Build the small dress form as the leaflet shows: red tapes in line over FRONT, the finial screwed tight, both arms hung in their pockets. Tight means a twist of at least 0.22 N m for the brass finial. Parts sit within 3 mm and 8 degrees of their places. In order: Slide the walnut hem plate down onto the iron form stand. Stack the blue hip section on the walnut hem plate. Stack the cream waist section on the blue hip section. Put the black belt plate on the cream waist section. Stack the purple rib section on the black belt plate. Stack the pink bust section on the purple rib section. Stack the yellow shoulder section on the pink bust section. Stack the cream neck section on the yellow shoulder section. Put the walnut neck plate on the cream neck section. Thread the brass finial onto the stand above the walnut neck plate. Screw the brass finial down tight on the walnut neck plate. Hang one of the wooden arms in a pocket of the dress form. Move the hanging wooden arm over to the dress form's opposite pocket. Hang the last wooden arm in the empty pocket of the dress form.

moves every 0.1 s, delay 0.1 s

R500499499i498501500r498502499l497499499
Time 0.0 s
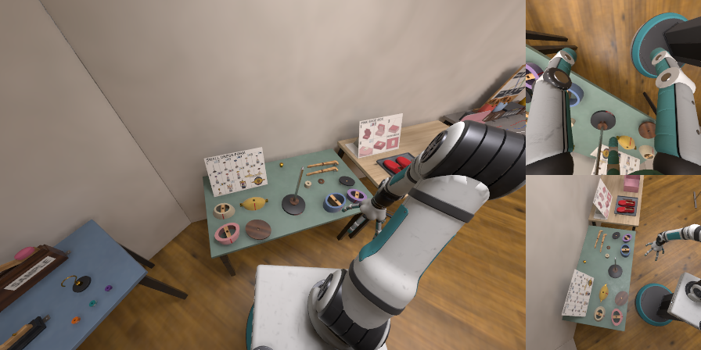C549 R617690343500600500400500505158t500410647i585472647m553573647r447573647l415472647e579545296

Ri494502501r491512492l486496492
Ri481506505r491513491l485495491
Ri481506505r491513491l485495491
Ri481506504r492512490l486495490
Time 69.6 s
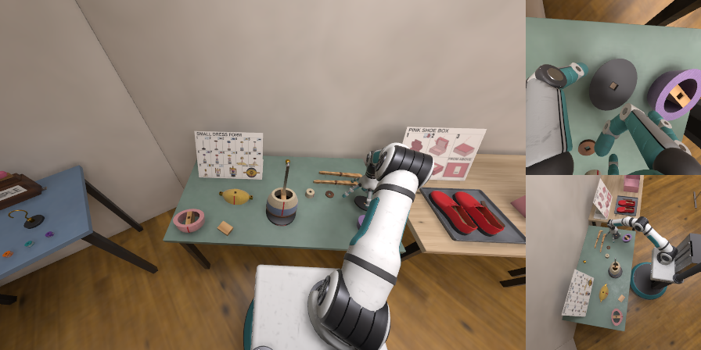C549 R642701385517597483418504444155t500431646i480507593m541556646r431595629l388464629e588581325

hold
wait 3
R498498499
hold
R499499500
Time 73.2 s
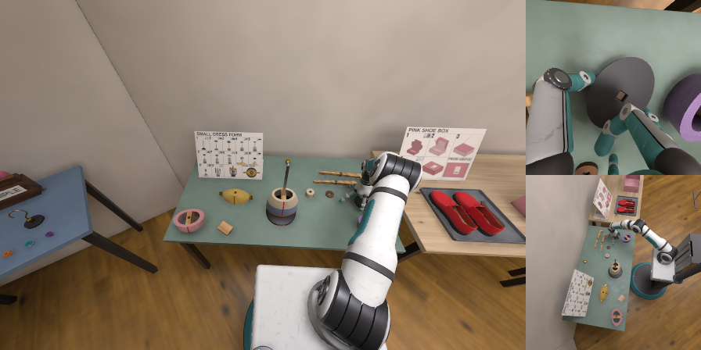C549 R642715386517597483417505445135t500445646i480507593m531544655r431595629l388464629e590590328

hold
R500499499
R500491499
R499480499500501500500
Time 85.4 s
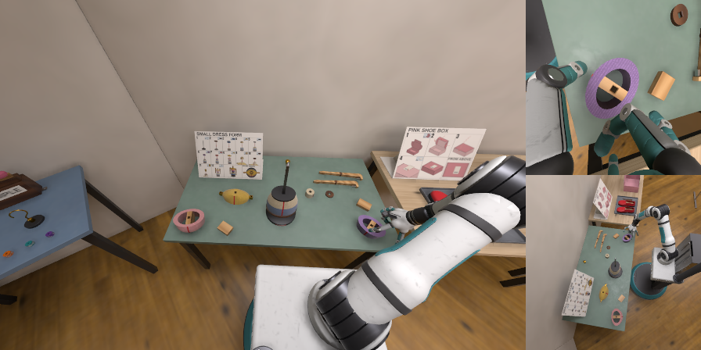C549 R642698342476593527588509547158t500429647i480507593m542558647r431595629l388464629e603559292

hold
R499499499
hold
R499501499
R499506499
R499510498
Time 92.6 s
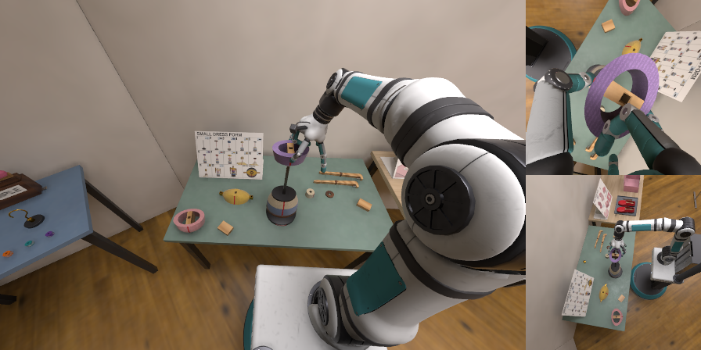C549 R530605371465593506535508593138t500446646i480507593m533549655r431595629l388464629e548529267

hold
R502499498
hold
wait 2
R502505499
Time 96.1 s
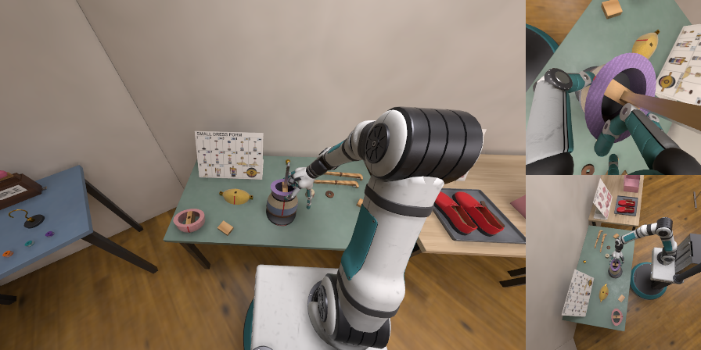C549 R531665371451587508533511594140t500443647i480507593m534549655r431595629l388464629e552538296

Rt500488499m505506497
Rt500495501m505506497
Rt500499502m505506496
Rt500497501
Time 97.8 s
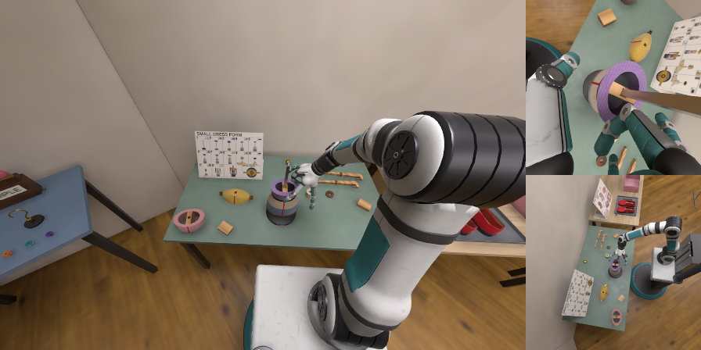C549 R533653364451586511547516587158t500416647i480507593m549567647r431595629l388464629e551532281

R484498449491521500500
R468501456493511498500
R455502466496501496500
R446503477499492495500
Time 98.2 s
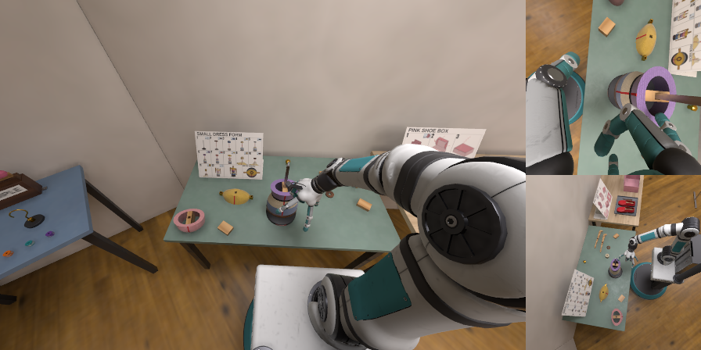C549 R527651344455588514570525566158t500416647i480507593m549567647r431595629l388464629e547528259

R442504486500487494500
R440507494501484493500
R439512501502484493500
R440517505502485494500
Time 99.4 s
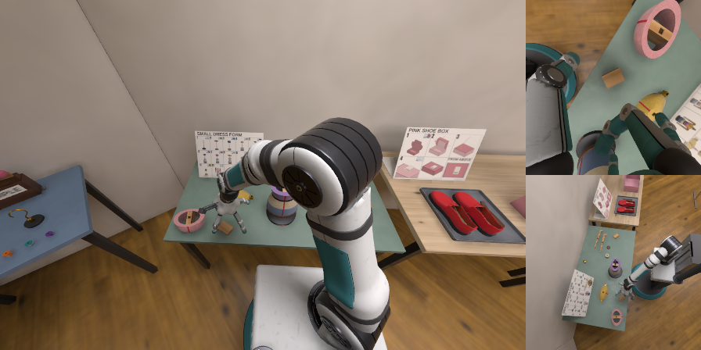C549 R454674343476597505534503594158t500416647i480507593m549567647r431595629l388464629e518540288

R446527514507492500500
R446527515507493500500
R447527515507494501500
R451526514507495501500
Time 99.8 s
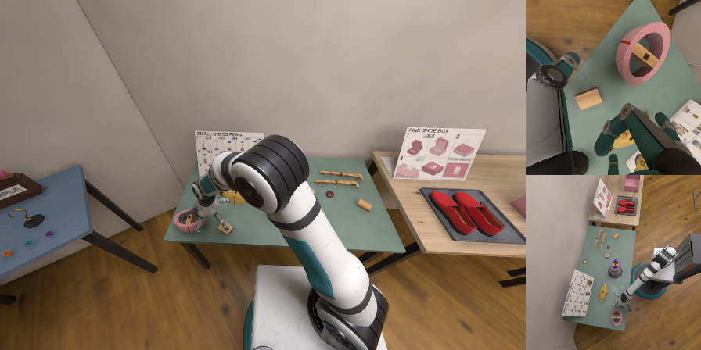C549 R431686349478597511523495597158t500416647i480507593m549567647r431595629l388464629e501553295

R458522512506495502500
R469516509505497502500
R480511506504498502500
R491505503
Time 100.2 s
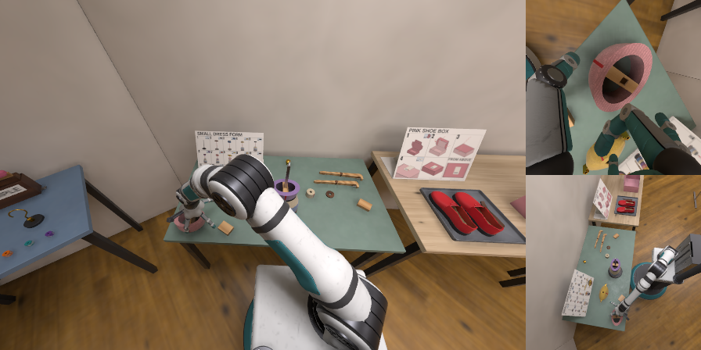C549 R413695354476596517518487598158t500416647i480507593m549567647r431595629l388464629e489566299

R497502501
hold
hold
hold
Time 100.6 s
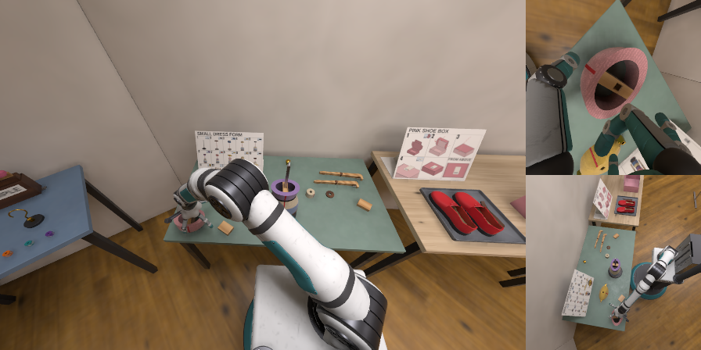C549 R410697355474595518517486598158t500416647i480507593m549567647r431595629l388464629e487568299

R501504500
R501509501500499500500
R500511501
R501511500
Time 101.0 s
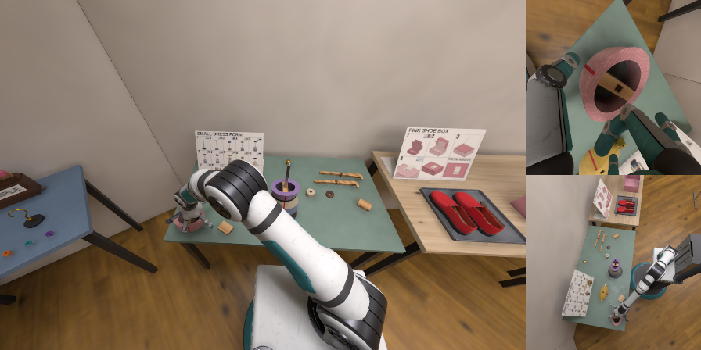C549 R410700356474595518516486598158t500416647i480507593m549567647r431595629l388464629e487570300

R501511499
R501511499
R501511500
R501511500
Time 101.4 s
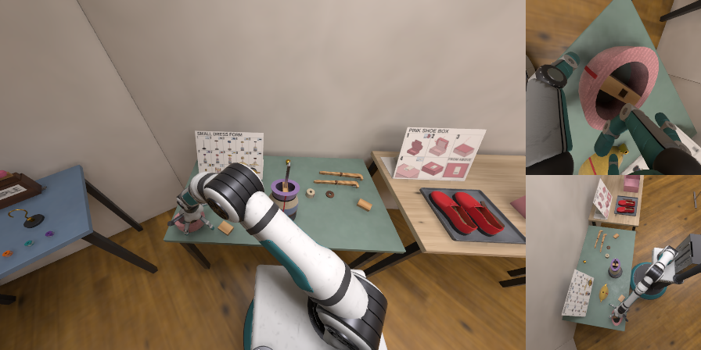C549 R410705356474595518516486598158t500416647i480507593m549567647r431595629l388464629e485573301

R501511499
R501511499
R501509499
R501508499
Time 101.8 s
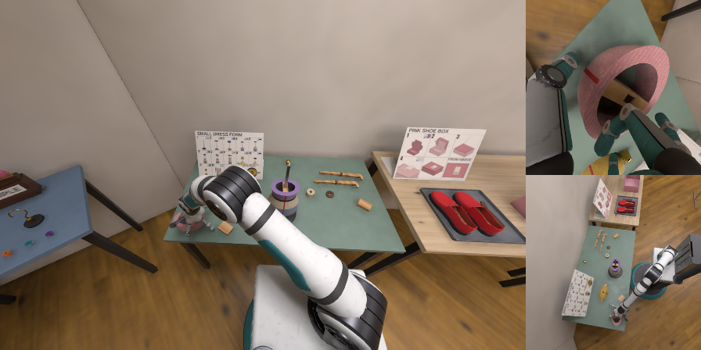C549 R410710356474595518516486598158t500416647i480507593m549567647r431595629l388464629e484577302

R500504499
hold
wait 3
Rt500508500m496494500
Rt500512500m489484503
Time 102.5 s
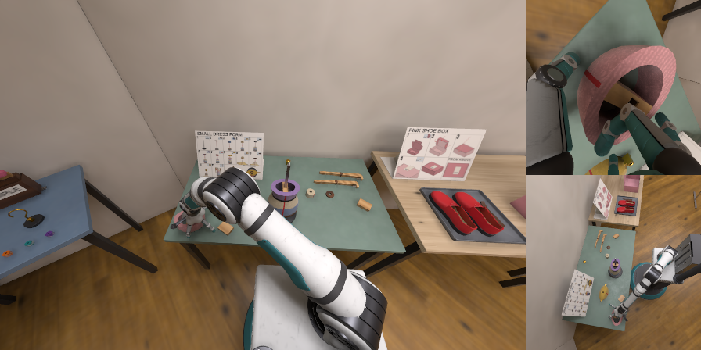C549 R410712356474595518516486598158t500416647i480507593m549567647r431595629l388464629e483578303

Rt500512500m488484503
Rt500507500m496494504
Rt500504500m495494503
Rt500505500m495494503
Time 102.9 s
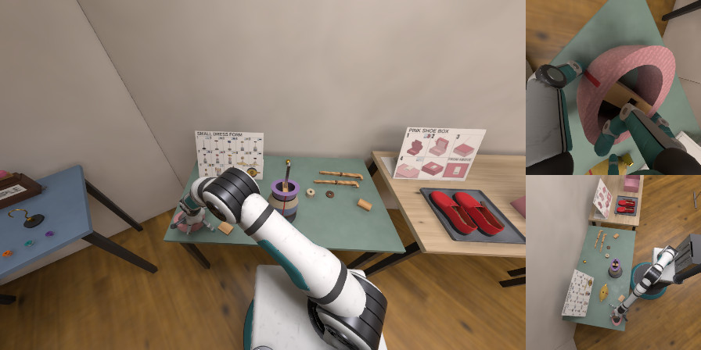C549 R410712356474595518516486598156t500428647i480507593m540555650r431595629l388464629e483578303

Rt500508499m495494503
Rt500511499m496494503
Rt500512499m495492503
Rt500512500m494489502
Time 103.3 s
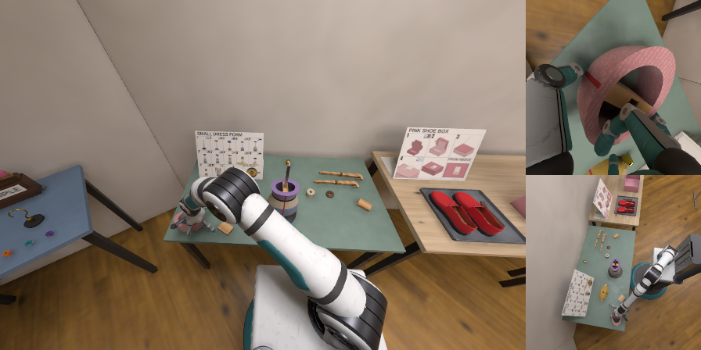C549 R410712356474595518516486598155t500430646i480507593m540556652r431595629l388464629e483578303

Rt500511501
hold
R501498500
R501490500
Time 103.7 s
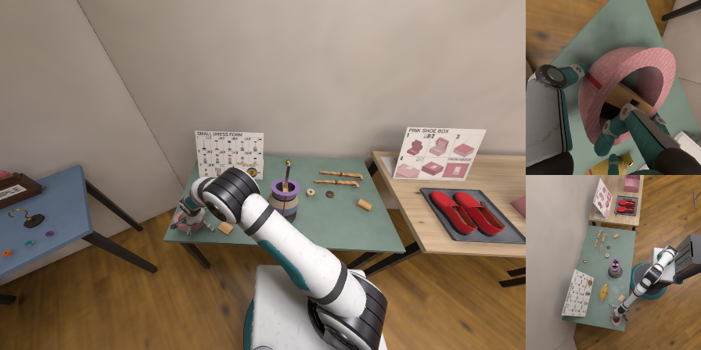C549 R410712356474595518516485598154t500432646i480507593m540557653r431595629l388464629e483578303

R502480500
R505465501
R511454502
R520447505500501499500
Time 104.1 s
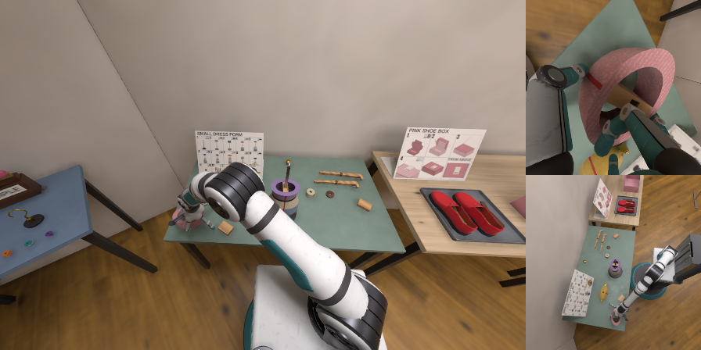C549 R411702356474595518516486598154t500432646i480507593m539558653r431595629l388464629e486573301

R529446507
R535447507
R538448507499501500500
R539449507
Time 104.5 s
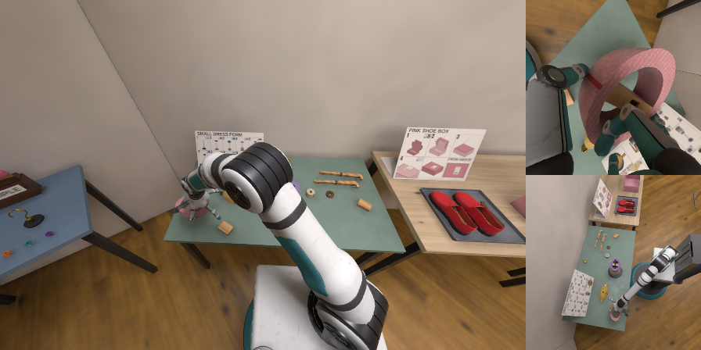C549 R423680359475595518517486598154t500432646i480507593m539558653r431595629l388464629e498557297

R539450507500501499500
R540451506500501499500
R541451506
R542451506500501500500
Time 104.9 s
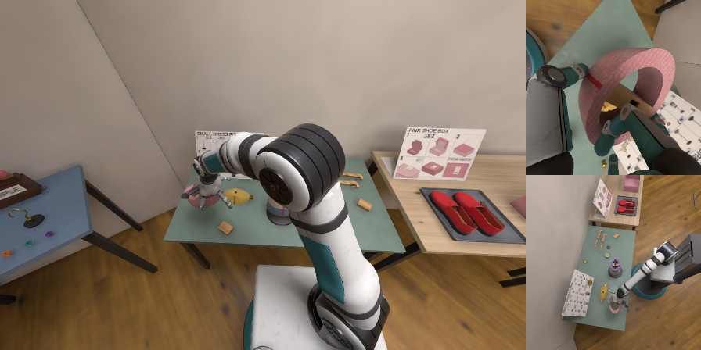C549 R440659362476595518518486597154t500432646i480507593m539558653r431595629l388464629e513543291

R542452506
R543453505500502499500
R544453504
R545453504500502500500
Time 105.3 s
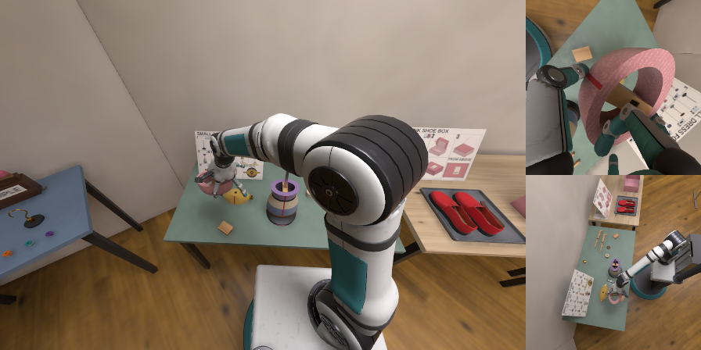C549 R458639365476595519520486597154t500432646i480507593m539558653r431595629l388464629e527535282

R545454504
R546456503500502500500
R547457503501503500500
R550459502501503500500
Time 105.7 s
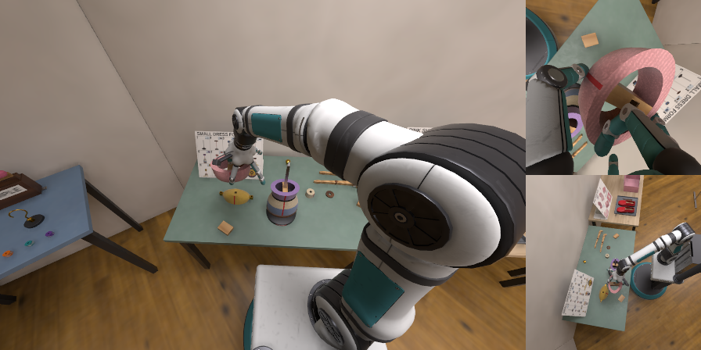C549 R477621367476595520522485596154t500432646i480507593m539558653r431595629l388464629e538530271

R552461502501503500500
R554466502501503499500
R556470502501503499500
R559478503501504499500
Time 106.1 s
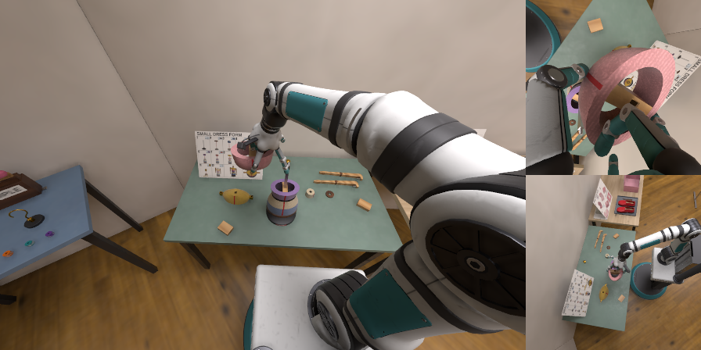C549 R498605368477595523526484595154t500432646i480507593m539558653r431595629l388464629e546528260

R561486504501505499500
R557497504500505499500
R549505503499505499500
R536510502499504500500
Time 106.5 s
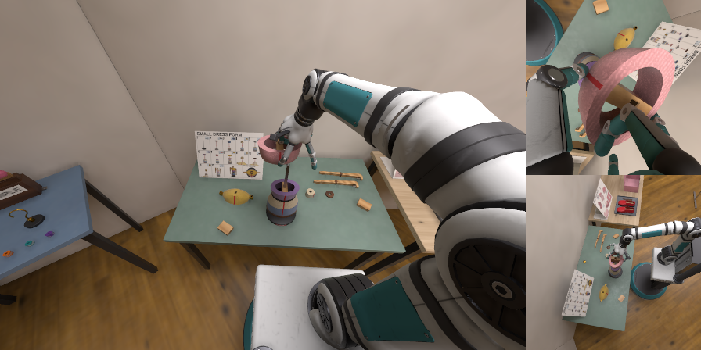C549 R524602369479595525533483593154t500432646i480507593m539558653r431595629l388464629e547528254

R522510501499502500500
R511506500499501500500
R505502500
hold
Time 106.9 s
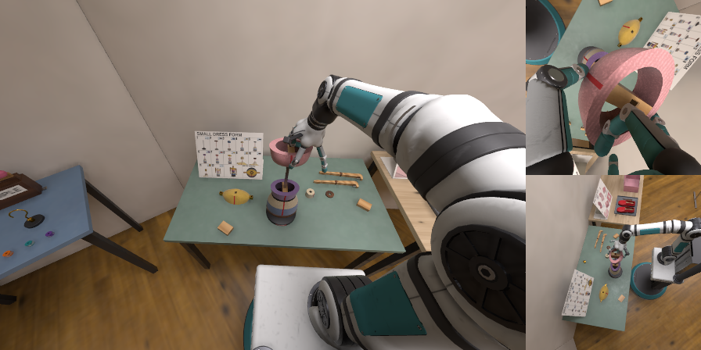C549 R530605370479595524535485592154t500432646i480507593m539558653r431595629l388464629e547528255

R502499499
hold
hold
hold
R501504499500500501500
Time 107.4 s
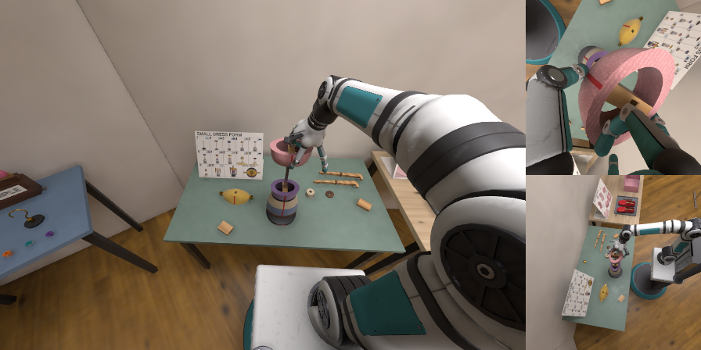C549 R531605370479595524535484592154t500432646i480507593m539558653r431595629l388464629e547528255

R501510499
R501513499500499501500
R501513499
R501512499
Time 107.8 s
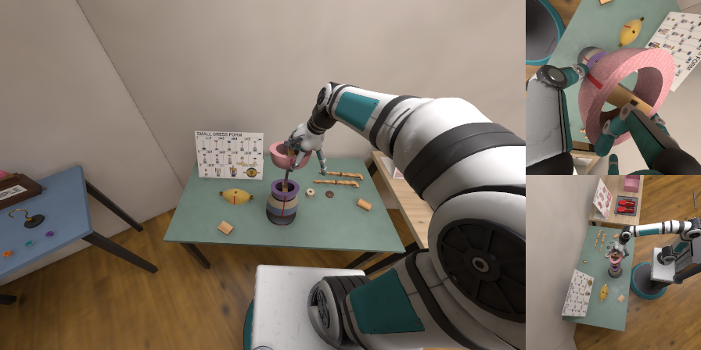C549 R531610370478595523534485593154t500432646i480507593m539558653r431595629l388464629e547528256

R501511499501500501500
R501510499
R502510499
R502511499500500501500
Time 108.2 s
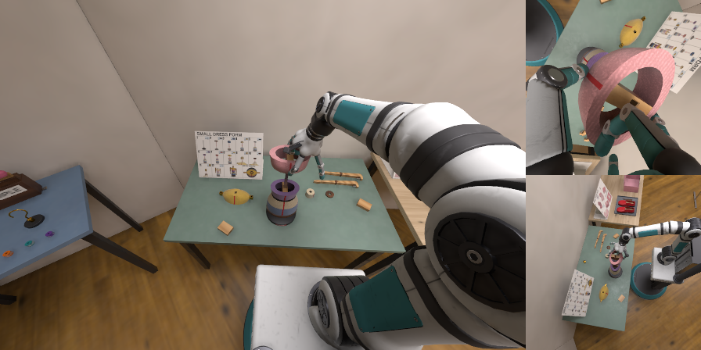C549 R530615370477594524535485593154t500432646i480507593m539558653r431595629l388464629e547528257

R501512499500500502500
R501513500500499505500
R502514500501498507500
R503516500501498508500
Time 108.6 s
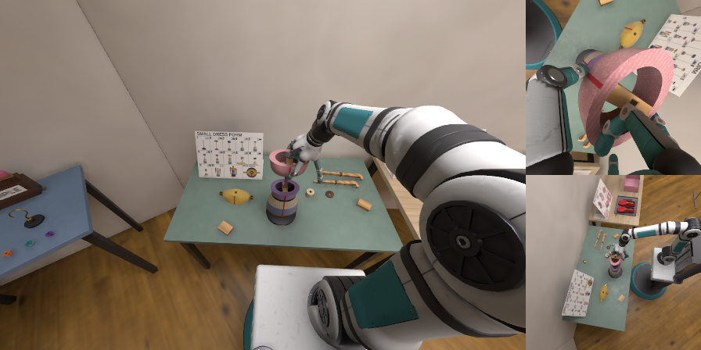C549 R531622370471593524534487593154t500432646i480507593m539558653r431595629l388464629e547528260

R502516500501498509500
R502517500500498509500
R502519500500498508500
R502523500501499506500
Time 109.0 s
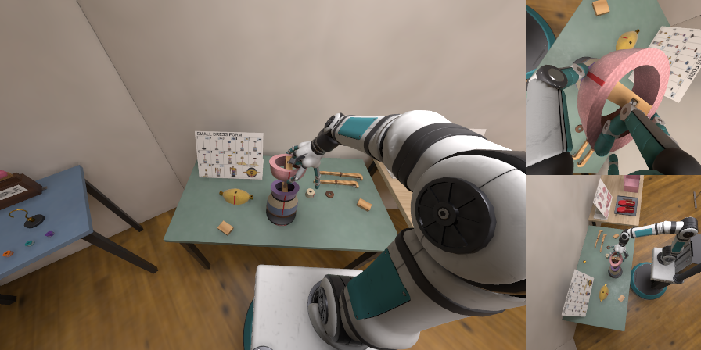C549 R531628370461589523533490594154t500432646i480507593m539557653r431595629l388464629e548529264

R502529499
R502535499500500502500
R502538499
R502533499500500500500
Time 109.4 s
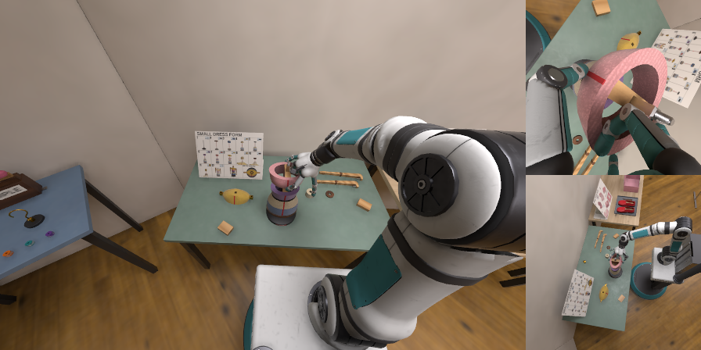C549 R531642370456587523532491594154t500432646i480507593m540557653r431595629l388464629e549530271

R501525499
R501517499
R501511499
hold
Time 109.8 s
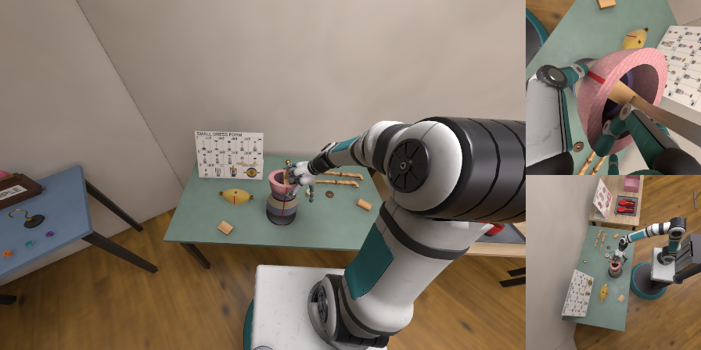C549 R531652370457587523532491594154t500432646i480507593m539557653r431595629l388464629e550531279

R502500499
R502500499t500498500i500499501
Rt500496500
Rt500491500i501499502m504506499
Rt500495501m511517495
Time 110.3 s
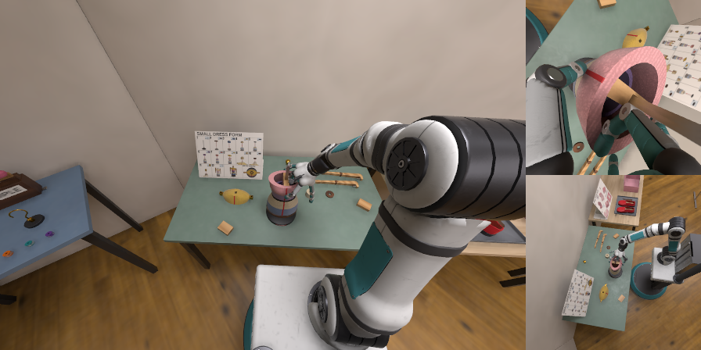C549 R531653370457587523532491594156t500428646i480506593m540555653r431595629l388464629e550531279

Rt500496501i501500503
Rt500494500i500501503m509512495
Rt500493500i500501503m501502499
Ri499501503m498497501
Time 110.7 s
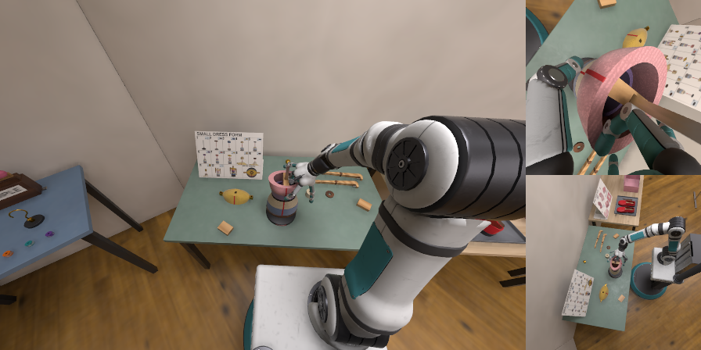C549 R531653370457587523532491594158t500418647i480507593m551572648r431595629l388464629e550531279

hold
R500501499t500501500i499499502
R500501499t500501500i499498501
hold
Ri500498501
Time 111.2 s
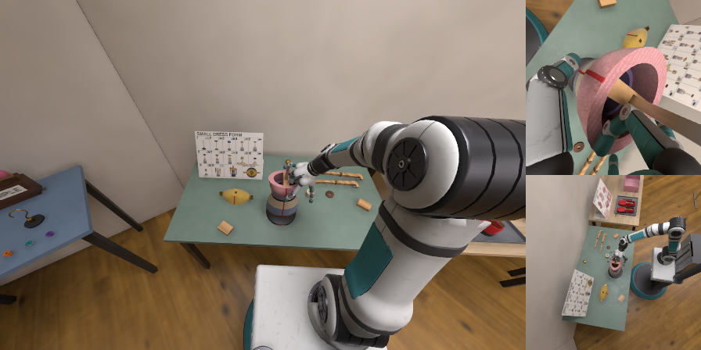C549 R531653370457587523532491594158t500417647i479507593m548568650r431595629l388464629e550531279

Ri501498501
Ri502499501
R501499498i502500502
R501491498i502501503
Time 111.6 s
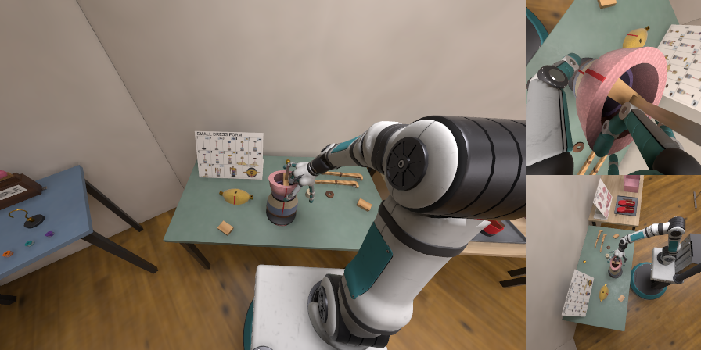C549 R531653370457587523532491594158t500417647i480505592m548568650r431595629l388464629e550531279

R501480499i501502503
R501465499i499501501m500499499
R503455499499499500500t500499499i499500499m502501498
R509450499496498499500m503502497
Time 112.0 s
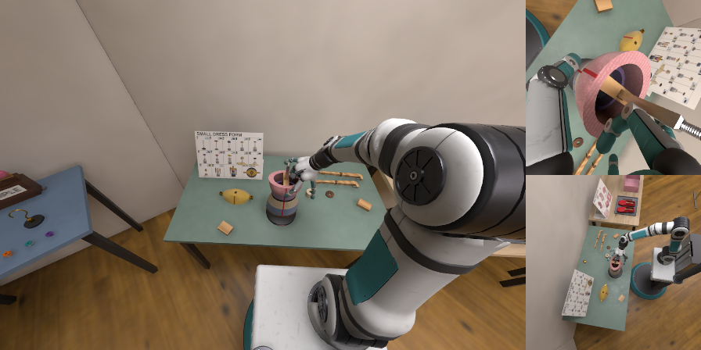C549 R531643370457587523532491594158t500417647i481507595m548567650r431595629l388464629e549530274

R512452501493495497500t500499500i499500498m501501498
R505462508491490495500
R492474516489486494500
R475486523489483491500
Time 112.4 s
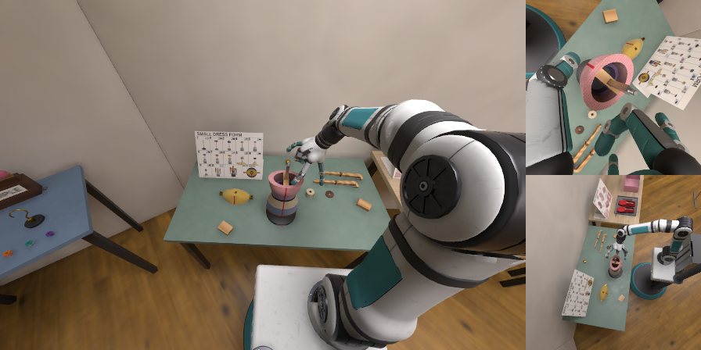C549 R533625372460591510522499598158t500416647i480507593m549568647r431595629l388464629e548529271

R462494527490482489500
R453502527492482488500
R450510526494484488500
R449519524496486488500
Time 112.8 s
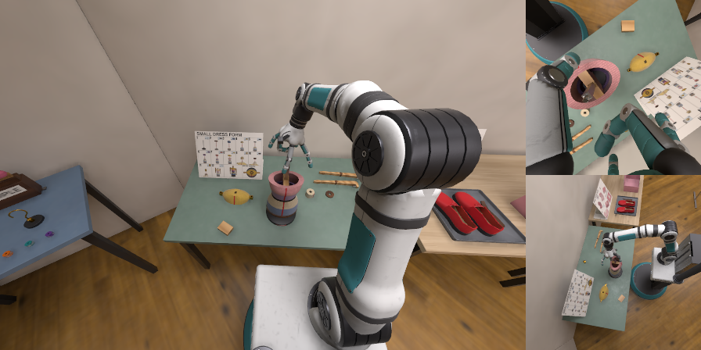C549 R517624383476596488497512599158t500416647i480507593m549568647r431595629l388464629e544535290

R450527522499489488500
R453534519502492489500
R457538517504494491500
R460543514505497492500
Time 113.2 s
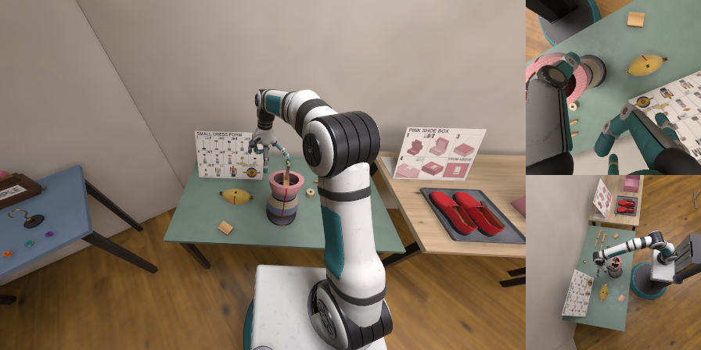C549 R494639393498599485484515598158t500416647i480507593m549568647r431595629l388464629e529549310

R462546512506499494500
R465549509506502496500
R467550507506504498500
R469552504505506499500
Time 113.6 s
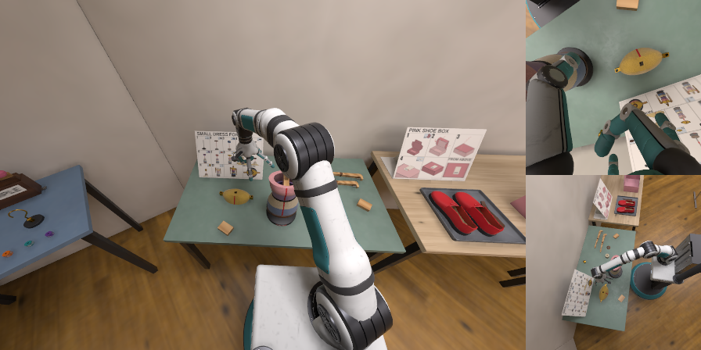C549 R481657397505599491486510598158t500416647i480507593m549568647r431595629l388464629e520558316

R471553501505509500500
R473554499505511502500
R475554497504512503500
R478551496503512504500
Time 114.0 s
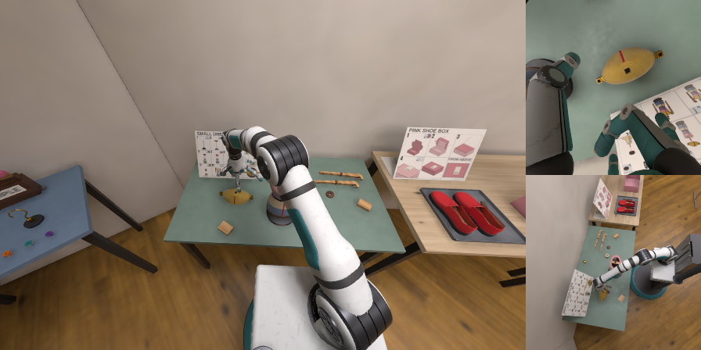C549 R468680398505600496498504600158t500416647i480507593m549568647r431595629l388464629e511569321

R481544497503512504500
R487532497503509503500
R493520497502506502500
R497509498
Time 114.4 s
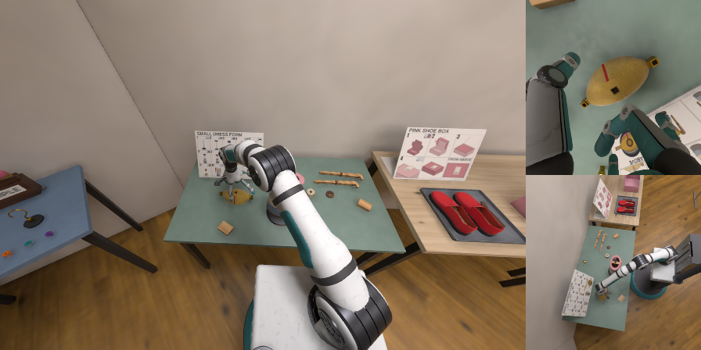C549 R460697397501600499513501599158t500416647i480507593m549568647r431595629l388464629e505580324

R499503499501501501500
hold
hold
hold
hold
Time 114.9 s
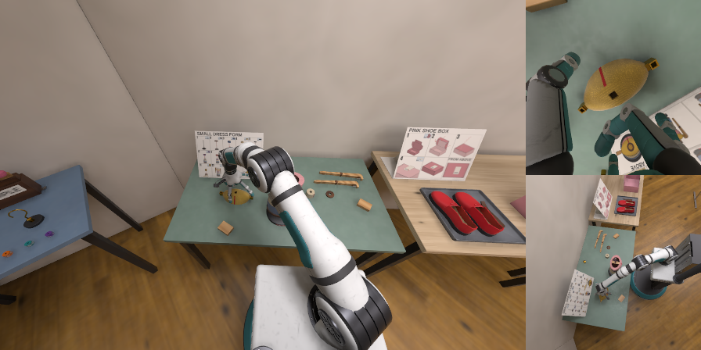C549 R459699397500600500515500599158t500416647i480507593m549568647r431595629l388464629e505581324

Rt500507499i510496521m497494499r517476515l528509515
Rt500503499i551483552m499497499r520473517l532510517
Rt500497499i599468549m502502499r516478513
Rt500491500i591471530m505507499r505493505l508503505
Rt500491500i563479504m505508500r499501502l498500502
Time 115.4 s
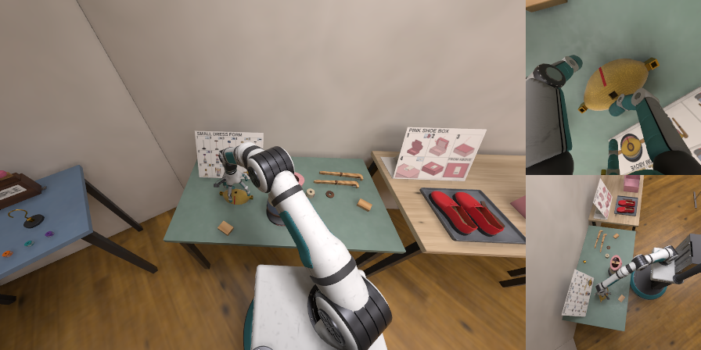C549 R459699397500600500515500599151t500419646i522493643m548565647r448572645l416473644e505581324

Rm503505500l497499501
Ri510497498
Rt500501501
Rt500500501
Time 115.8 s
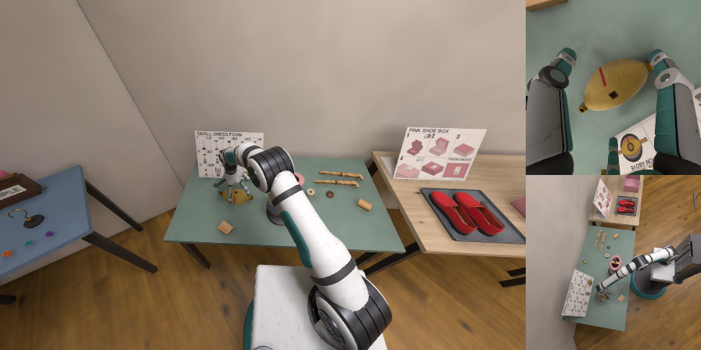C549 R459699397500600500515500599158t500410646i585472647m553573646r447573646l414472646e505581324

R501500499
R501504499
R502509500
R502513500501501500500
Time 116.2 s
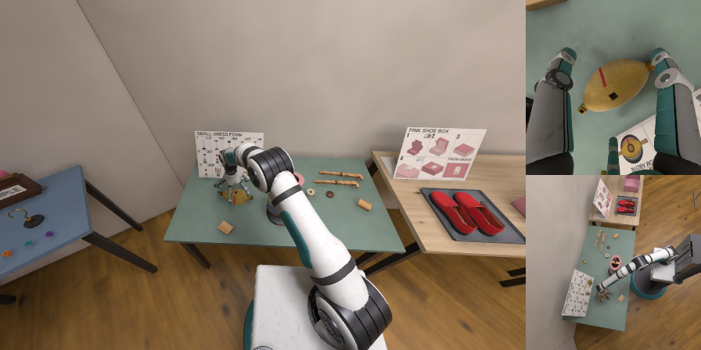C549 R459701397500600500515500599158t500410647i586472647m553573646r447573647l415472646e505581325

R501513500
R501512499
R501512499
R501513499
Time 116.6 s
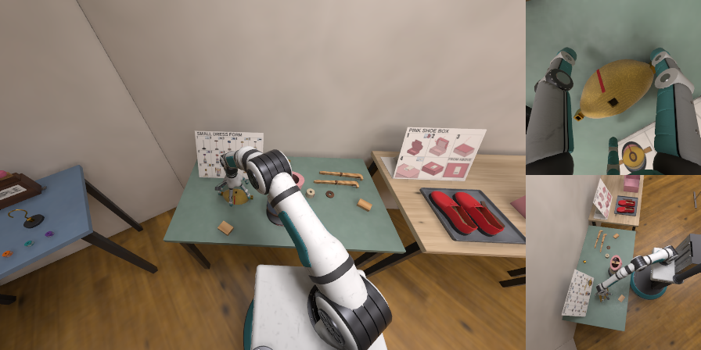C549 R459707397500600500515500599158t500410647i586472647m553573646r447573647l415472646e504585326

R500513500
R501513499
R501513499
R501511499
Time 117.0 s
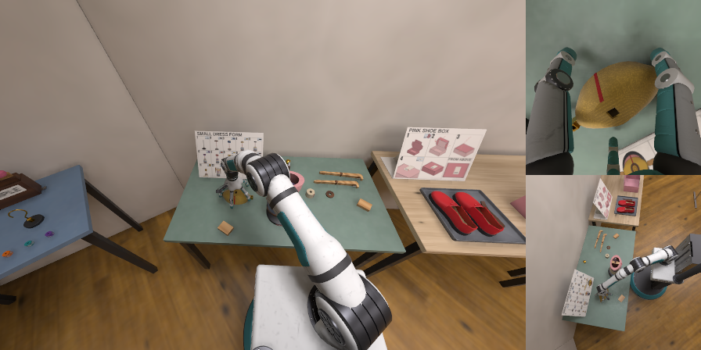C549 R459713397500600500515500599158t500410647i586472647m553573646r447573647l415472646e503589327

R501510499
hold
R501501499
hold
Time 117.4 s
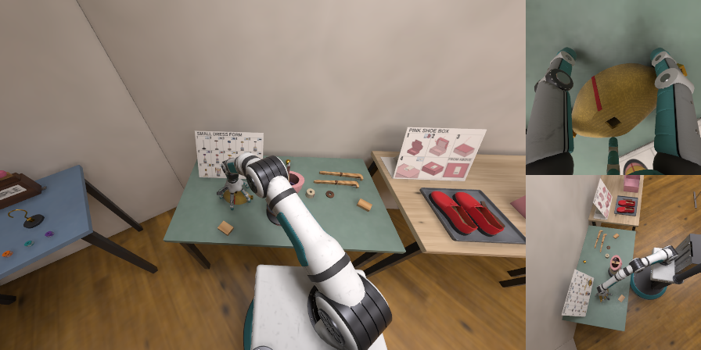C549 R459717398500600501515499599158t500410647i586472647m553573646r447573647l415472646e503592328

hold
Rt500502499i500500499m498498500r501499500l502501500
Rt500509502i490503503m492489504r509488504l515505504
Rt500510503i481506505m489484505r512484505l519506505
Rt500512503i481506505m489485504r512484504l518506504
Rt500509502i481506504m490486503r510486503l519506503
